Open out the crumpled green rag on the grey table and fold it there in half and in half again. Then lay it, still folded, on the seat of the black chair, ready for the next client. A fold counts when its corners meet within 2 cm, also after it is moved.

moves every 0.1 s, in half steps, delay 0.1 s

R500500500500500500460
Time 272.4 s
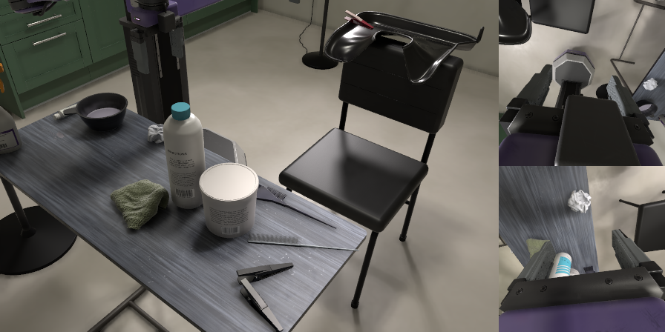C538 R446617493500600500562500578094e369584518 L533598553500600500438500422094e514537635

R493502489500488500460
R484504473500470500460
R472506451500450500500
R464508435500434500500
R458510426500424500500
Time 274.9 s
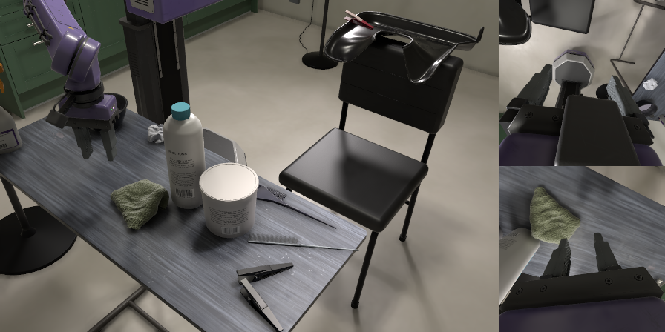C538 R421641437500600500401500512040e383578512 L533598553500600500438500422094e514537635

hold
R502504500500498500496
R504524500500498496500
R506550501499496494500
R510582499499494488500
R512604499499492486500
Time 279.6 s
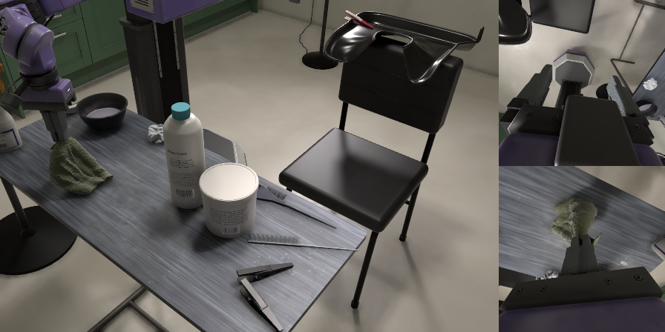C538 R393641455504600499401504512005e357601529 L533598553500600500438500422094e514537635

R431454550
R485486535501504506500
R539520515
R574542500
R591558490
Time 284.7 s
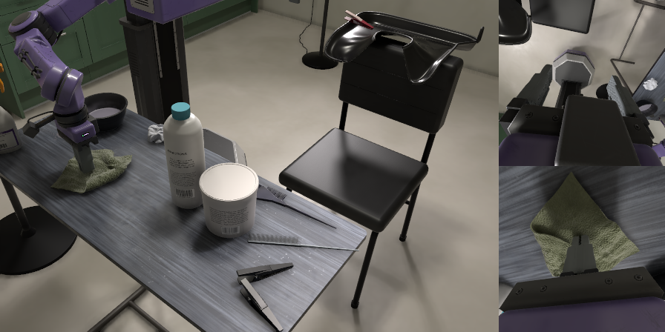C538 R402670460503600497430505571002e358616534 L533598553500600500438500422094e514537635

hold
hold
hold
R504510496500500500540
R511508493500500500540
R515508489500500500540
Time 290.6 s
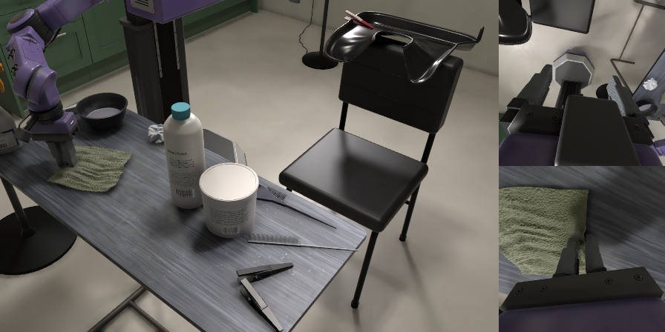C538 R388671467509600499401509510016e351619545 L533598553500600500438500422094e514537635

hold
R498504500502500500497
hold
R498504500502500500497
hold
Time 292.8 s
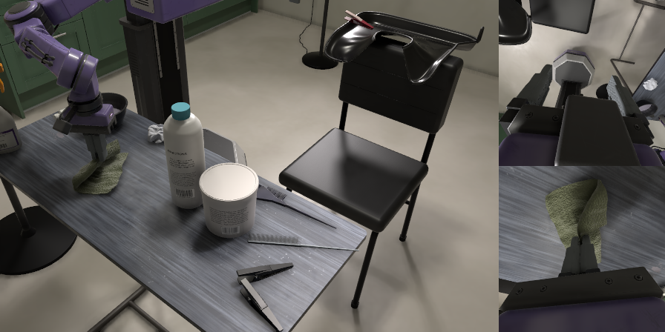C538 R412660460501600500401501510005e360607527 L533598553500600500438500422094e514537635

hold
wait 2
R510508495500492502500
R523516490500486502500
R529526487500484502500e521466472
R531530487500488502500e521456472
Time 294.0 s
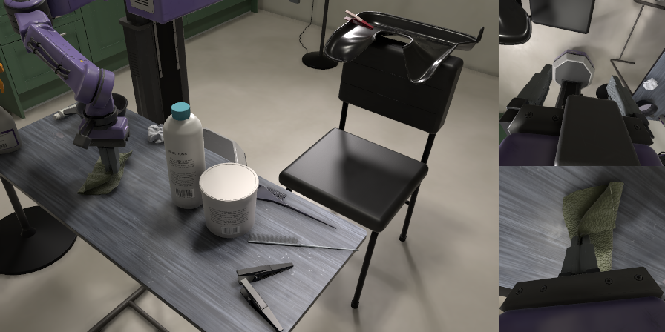C538 R418668458500600500400500502005e365598521 L533598553500600500438500422094e514537635

hold
hold
hold
R500478502500500500519
R502458502500498500500
R501450506500490500500
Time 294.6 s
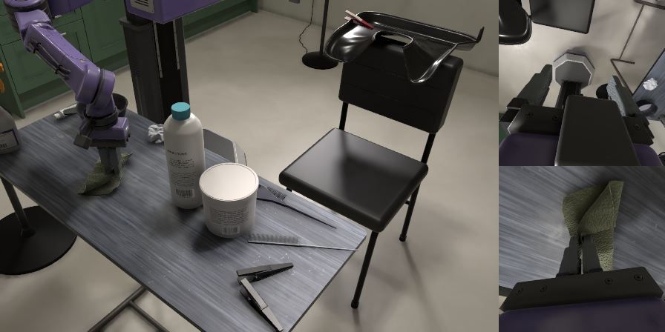C538 R419666457500600500400500502023e365597521 L533598553500600500438500422094e514537635

R501452510500480500500
R499462514500468500500
R497470516500460500500
R494474518500456500500
R494476518500454500500
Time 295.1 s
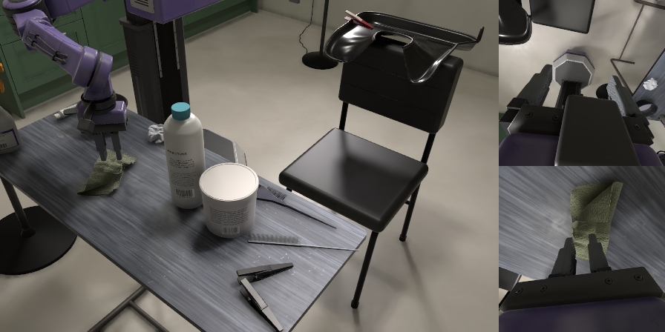C538 R419658460500600500401500485024e363600522 L533598553500600500438500422094e514537635

R492478519500452500500
R492478519500452502500
R492480519500452502500
R494478520500452502500
R494478520502452500500
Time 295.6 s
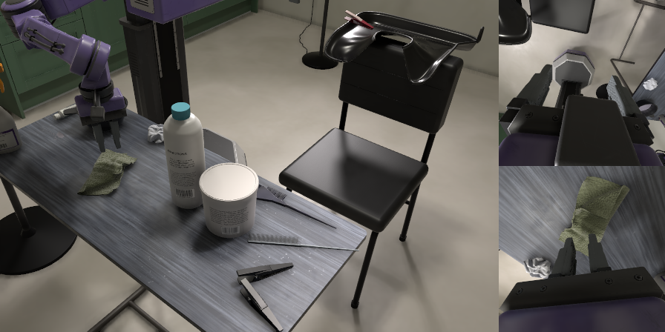C538 R417654463500600499411500454024e361602525 L533598553500600500438500422094e514537635

R494478520502452500500
R494478522502452500500
R492478519500452500500
R492478519500452500500
R492478519500454500500
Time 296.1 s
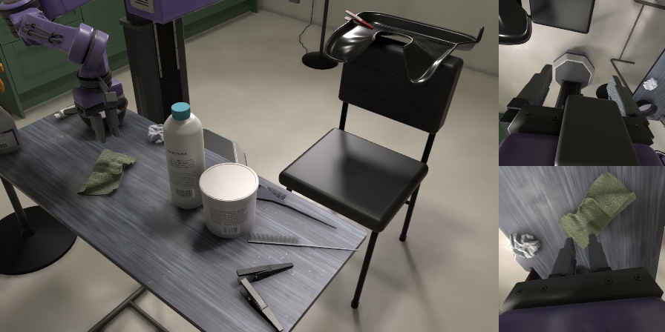C538 R416650467500600500431500428024e359602527 L533598553500600500438500422094e514537635

R494478522500452500500
R494478520500452500500
R494480520500452500500
R494478520500452500500
R494478522502452500500
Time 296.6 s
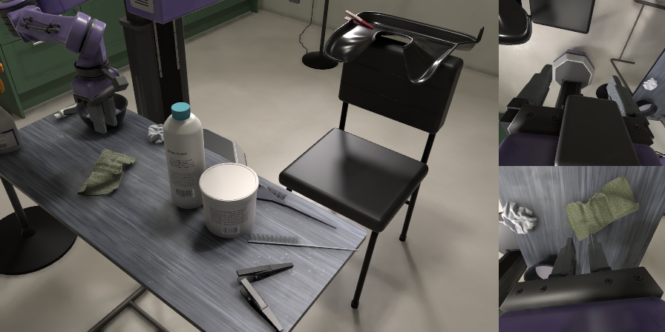C538 R415646471500600500457500410024e356603530 L533598553500600500438500422094e514537635

R492478519500452500500
R492480519500454500500
R492482517500458500500
R495486514500470500500
hold
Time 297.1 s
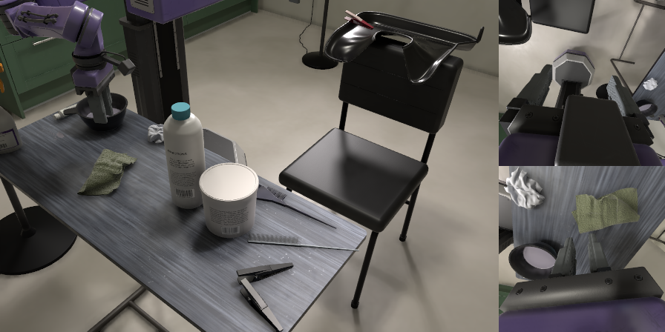C538 R413642474501600500487500401024e354602532 L533598553500600500438500422094e514537635

hold
hold
hold
hold
R497516484500484500482
R495534465498466500500
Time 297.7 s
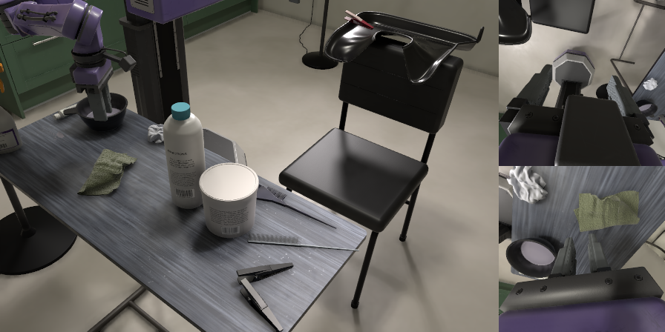C538 R413641475500600500492500400024e354602532 L533598553500600500438500422094e514537635

R491552445496446500500
R488564435494434499500
R486572431494428499500
R486574431494428499500
R489570443494442499500
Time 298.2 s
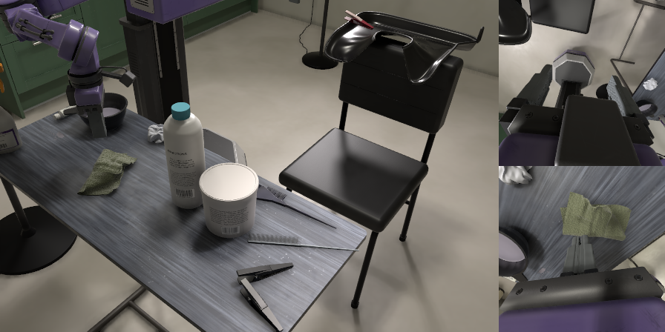C538 R412650466501600498525498403002e356601530 L533598553500600500438500422094e514537635

R492564459496460500500
R496560476496478500500
R497558488
R498554496
R500550500
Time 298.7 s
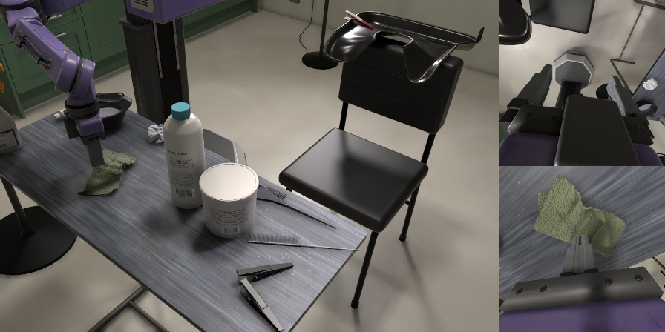C538 R410663458502600496550496414002e359599526 L533598553500600500438500422094e514537635

R500536500
hold
hold
hold
hold
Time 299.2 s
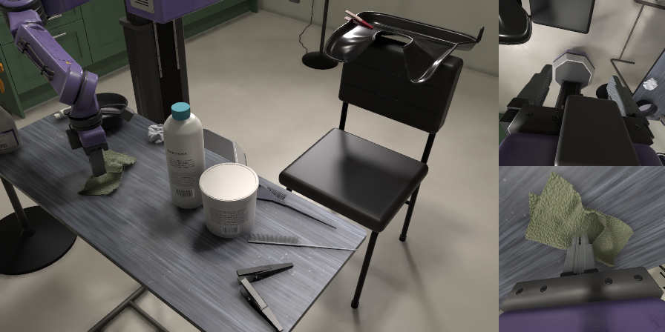C538 R410669457502600496551495414002e360599526 L533598553500600500438500422094e514537635

R503504494502500500540
R505504488500500500540
R510504483500500500540
R510504483500500500540
R512504481500500500540
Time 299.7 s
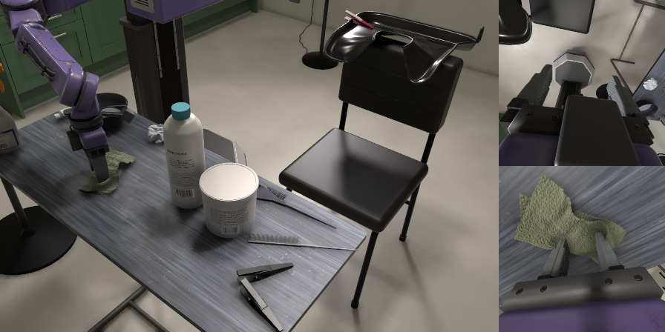C538 R411669455502600495551495414060e361598524 L533598553500600500438500422094e514537635

R510506481502500500519
R512504479
R510504479
R512504477
R512504479
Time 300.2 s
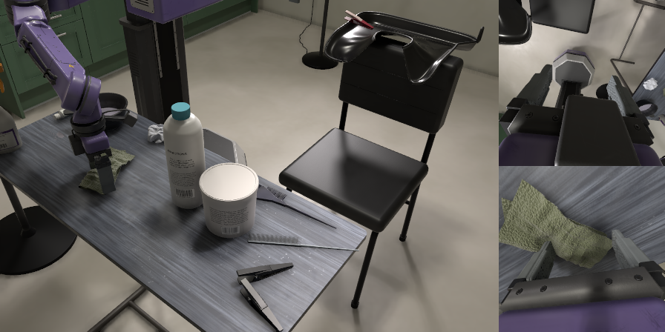C538 R413669452502600497551497414094e365594520 L533598553500600500438500422094e514537635

hold
R505504490
hold
hold
hold
R500480498
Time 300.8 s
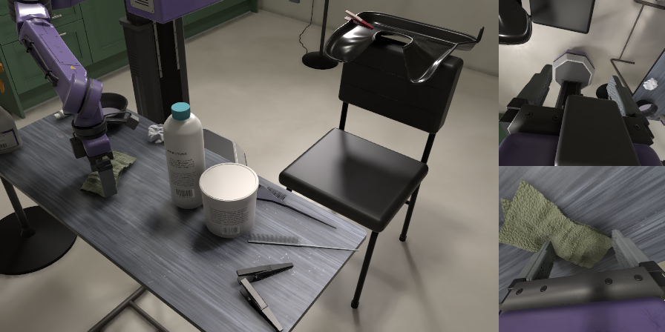C538 R415669450502600497551497414094e369591518 L533598553500600500438500422094e514537635

R502452502
R507426515498512500500
R513410535500526500500
R523410562502544500500
R529420585504560500500
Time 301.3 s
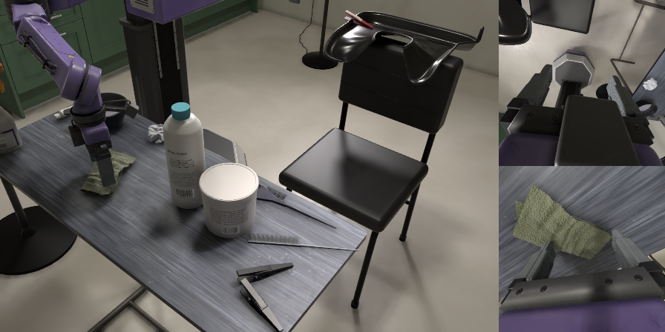C538 R415661451502600496547496412094e365594520 L533598553500600500438500422094e514537635

R536430597506570503500
R535436603506574503500
R534444595506566503500
R527452581506556501500
R519470554504538500500
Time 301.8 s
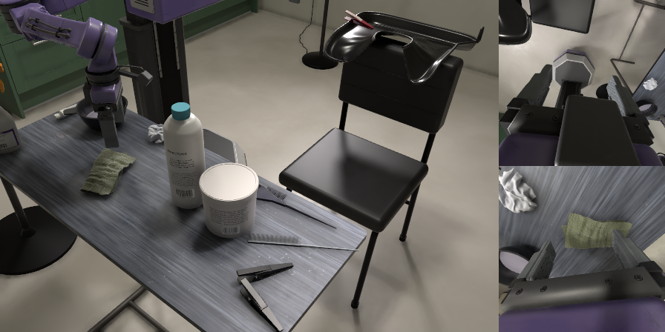C538 R422647469500600499506499400094e360599526 L533598553500600500438500422094e514537635

hold
R505494512
hold
hold
hold
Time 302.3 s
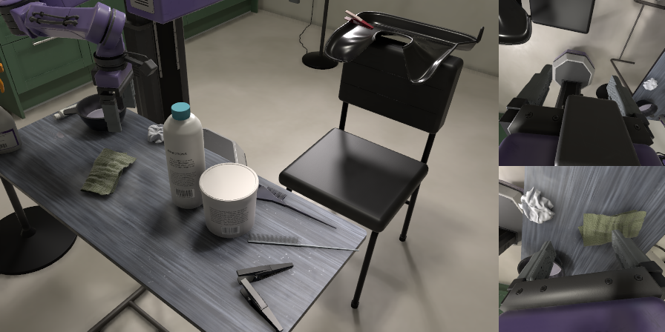C538 R424643475500600500489500401094e359600527 L533598553500600500438500422094e514537635

hold
hold
R502524496498496502460
R507548491494492501460
R509580485488486501460
R512598483484484501480
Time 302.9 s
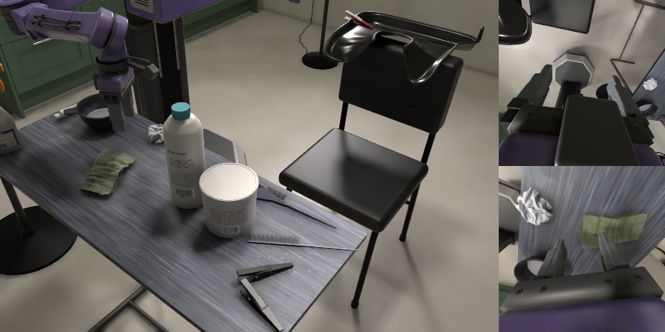C538 R425647475499600499492499400054e359600526 L533598553500600500438500422094e514537635

R509594487488486501500
R507580493492490501500
R504566496
R502558498
R500554500e504514500
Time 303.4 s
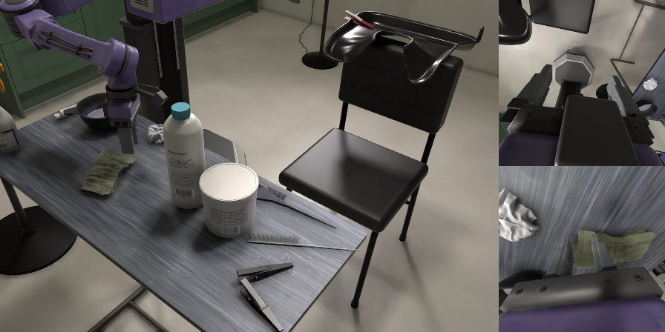C538 R426663472498600492499492400034e359602526 L533598553500600500438500422094e514537635

R500550500498500498500e502512502
R500534500
R500520500
hold
hold
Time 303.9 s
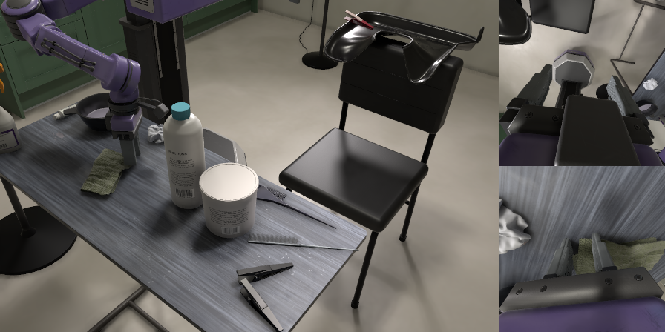C538 R426671472499600491499491400034e360603526 L533598553500600500438500422094e514537635

hold
hold
R500502500500500500493
hold
R500502500500500500493
R500502502502500500493
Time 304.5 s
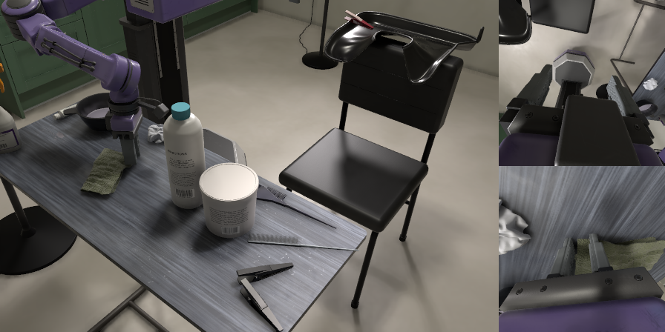C538 R426671472499600491499491400023e360603526 L533598553500600500438500422094e514537635

R500502502502500500493
R500502502502500500493
R500504502500500500493
R500504500500500500495
R500504500500498500497
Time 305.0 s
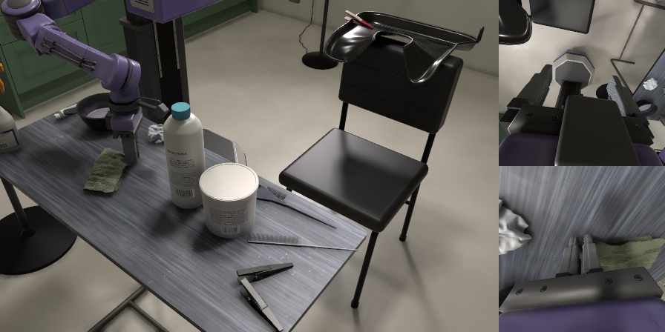C538 R426671472499600491499491400009e360603526 L533598553500600500438500422094e514537635

R500504502502498500497
hold
R498504502502500500497
hold
hold
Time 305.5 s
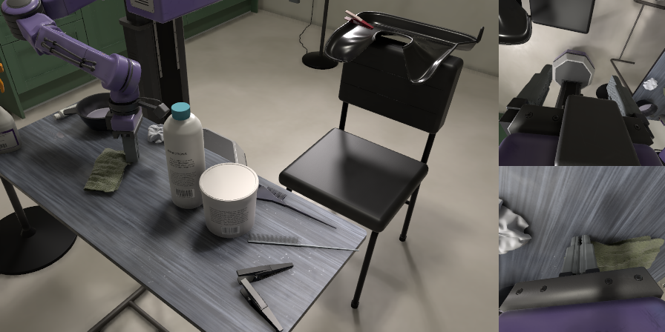C538 R426671472499600491500491400004e360603526 L533598553500600500438500422094e514537635

R490488501500500500504
R482472500
R470458499502502500500
R458452498504506500500
R448456499508510499500
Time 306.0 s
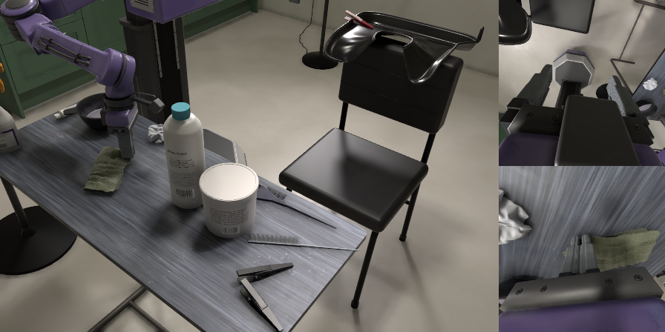C538 R423667472499600492499492400004e358604528 L533598553500600500438500422094e514537635

R442464499512514499500
R442472499514514499500
R446476497512514499500
R462484499
R478490498504506500500
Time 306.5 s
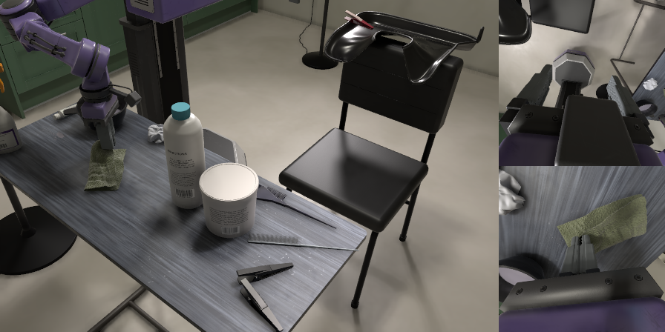C538 R413660472500600499491499400004e355606533 L533598553500600500438500422094e514537635

hold
hold
hold
hold
R503512506500490500500
R507524511500480500500
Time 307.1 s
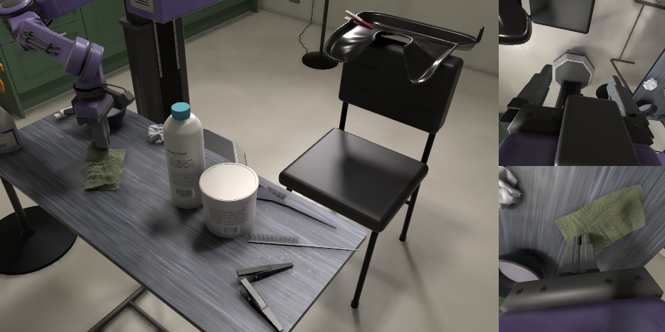C538 R411659472500600500489500401004e354606533 L533598553500600500438500422094e514537635

R515532515502470500500
R521532516500466500500
R525530518500466500500
R525524516500472500500
R519516512500480498500
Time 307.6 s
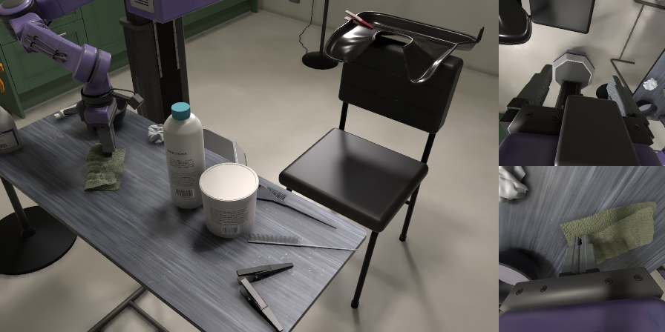C538 R413665474499600500506500400004e354606533 L533598553500600500438500422094e514537635

hold
hold
hold
hold
R512502503500502502500
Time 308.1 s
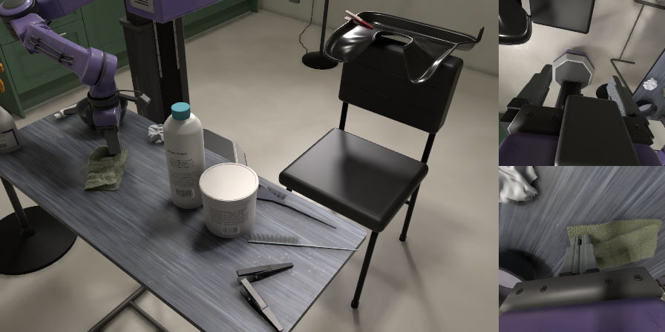C538 R416667475500600500515500401004e355606533 L533598553500600500438500422094e514537635

R522504504500506502500
R532506505500508500500
R534508503500508500500
R526504502
R514502501500504500500
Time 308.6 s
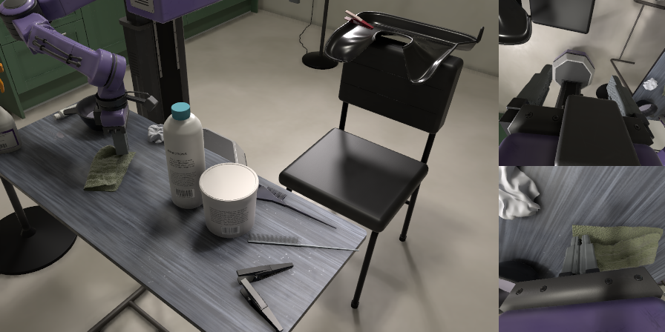C538 R420668476499600500511500401004e356605530 L533598553500600500438500422094e514537635

hold
hold
hold
hold
R496480500500498500500
R494460497500496500500
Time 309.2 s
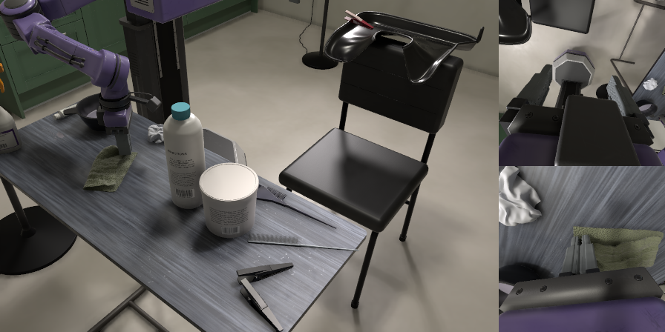C538 R421668476499600500510500400004e357604529 L533598553500600500438500422094e514537635

R490442495500494500500
R495438493500494500500
R509462493
R527492494
R533518495
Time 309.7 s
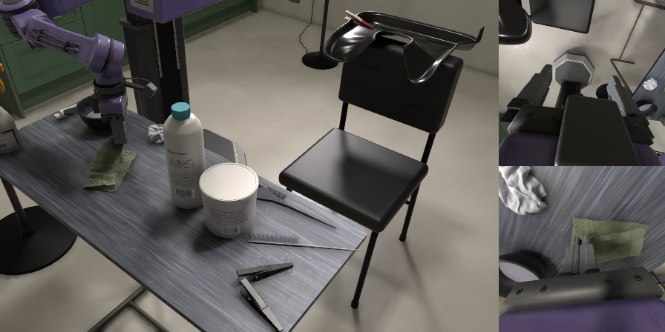C538 R421659475500600500513500401004e357603529 L533598553500600500438500422094e514537635

R530530497
R520526498
hold
R504506500
hold
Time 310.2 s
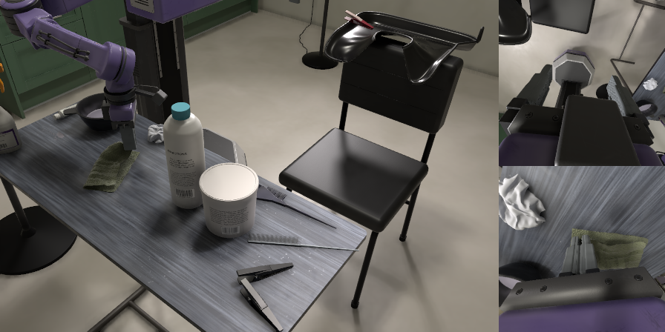C538 R426663474500600500513500401004e360600526 L533598553500600500438500422094e514537635

hold
hold
R504512500
R504522500500502500500
R504530500
R504532500
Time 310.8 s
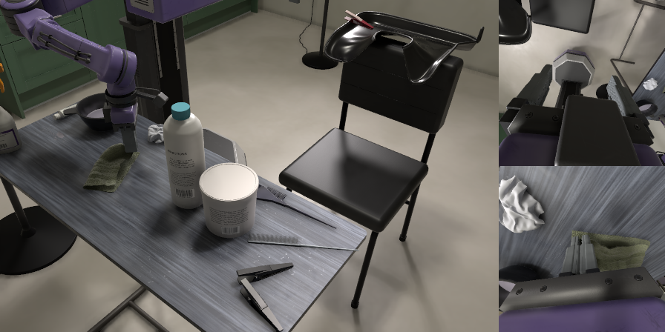C538 R426665474499600500512500401004e360600525 L533598553500600500438500422094e514537635

R502524500
hold
hold
hold
hold
R500500500500500500520
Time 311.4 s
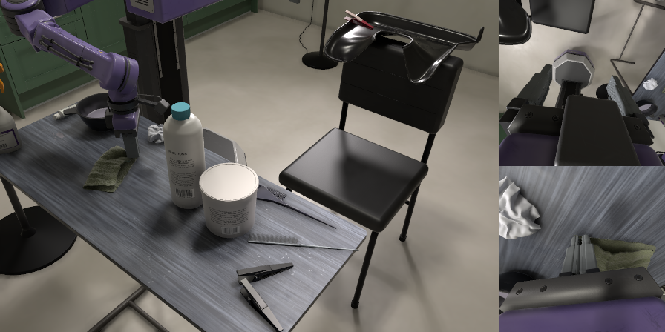C538 R426669474500600500512500401004e361600525 L533598553500600500438500422094e514537635

hold
hold
hold
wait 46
R500490500
R500474500
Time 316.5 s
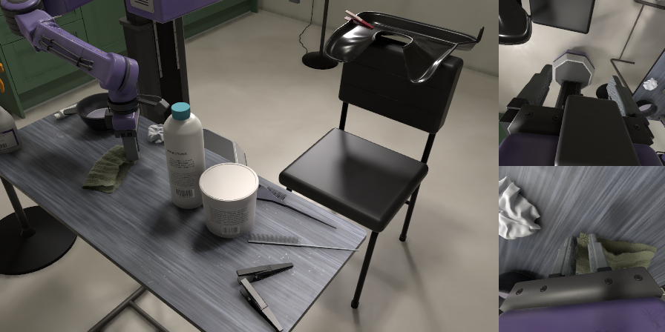C538 R426669474500600500512500401024e361600525 L533598553500600500438500422094e514537635

R500452502500504500500
R498432504500508500500
R493422505500516500500
R489418507500526500500
R487420509500534500500
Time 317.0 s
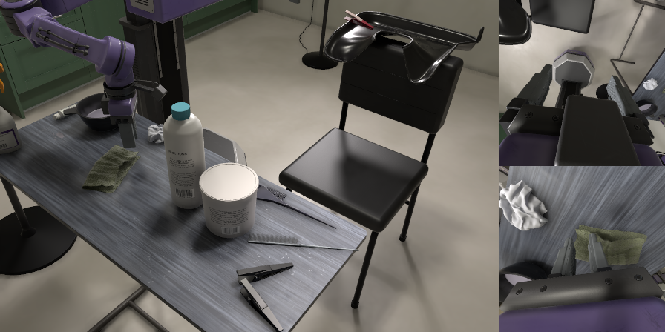C538 R426658475500600500507500400024e360600526 L533598553500600500438500422094e514537635

R485420511500538500500
R485426511500538500500
R487434511500534502500
R489452509502526502500
R495470506
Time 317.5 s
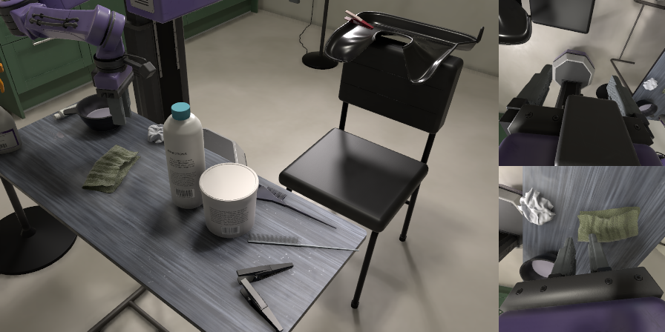C538 R423643477500600500483500401024e358601528 L533598553500600500438500422094e514537635

R498486502502508500500
hold
hold
hold
R493510483502498500516
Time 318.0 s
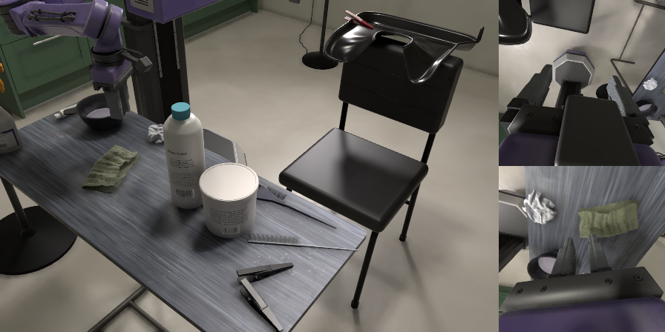C538 R423641477500600501478501402024e358601528 L533598553500600500438500422094e514537635

R489522463504498498500
R480538434508496499500
R474550411512494497500
R469558395514492497500
R468562389516492497500
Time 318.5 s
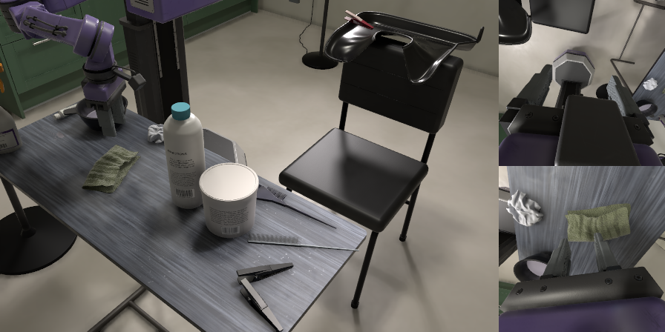C538 R420647467501600506480506402040e360598525 L533598553500600500438500422094e514537635

R466562389514492497500
R465560395512494497500
R473554413506496497500
R483552438502498496500
R493550463500498498500
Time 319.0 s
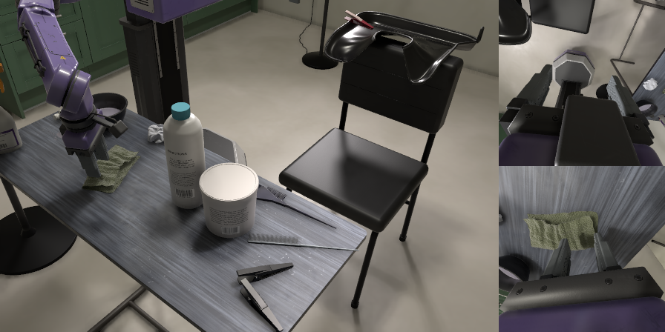C538 R414659448502599517485517403040e377584513 L533598553500600500438500422094e514537635

R496552482
R499550492
R500546496
R500532498
R500518500
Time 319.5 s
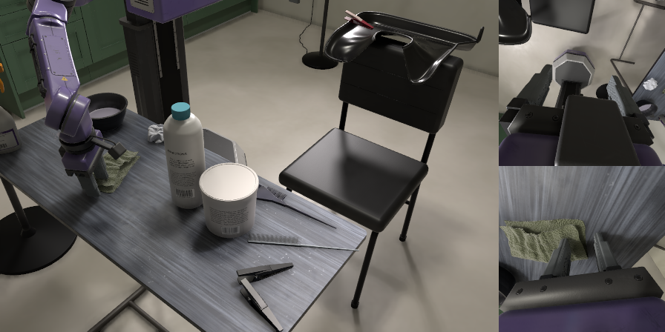C538 R413669444502599517486517403040e386586510 L533598553500600500438500422094e514537635

hold
hold
hold
R500502500500500500493
hold
R500500500500500500493
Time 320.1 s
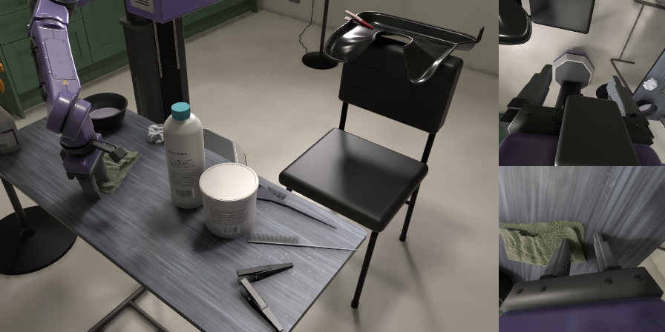C538 R413670444502599517486517402033e387586510 L533598553500600500438500422094e514537635

hold
R500500500500500500493
hold
R500502500500500500493
hold
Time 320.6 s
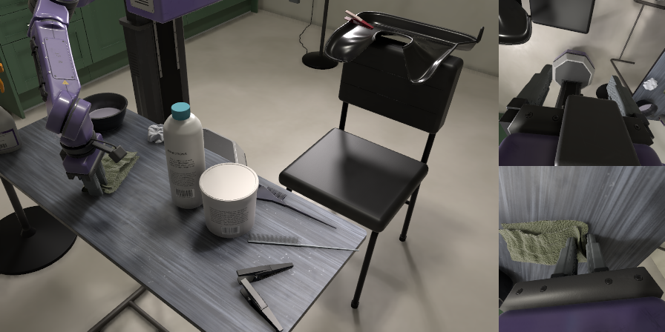C538 R413670444502599517486517402020e387586510 L533598553500600500438500422094e514537635

R500502500500500500495
hold
R500502500500500500497
hold
hold
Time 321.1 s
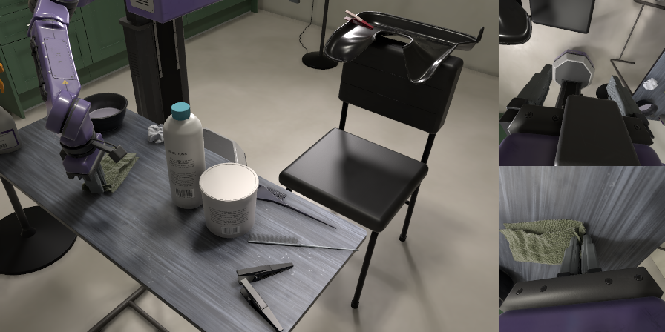C538 R413670444503599517486517403008e387586510 L533598553500600500438500422094e514537635

hold
R502486504498502500497
R503466510498502502504
R506448521496504502504
R509436531496506502500
R512432543494510501500
